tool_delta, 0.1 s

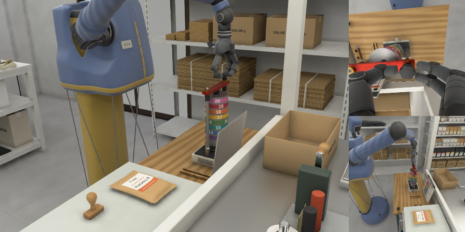R 207 422 1569, 0 100 -1, 67 1 75, 39, tips 0 -31 158, 15 30 160, -15 30 160. Base. Camera 1556, -1 36 93, 100 4 0

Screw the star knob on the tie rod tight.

R499500499500501452499t500500500i500500500m500500500 B500500500
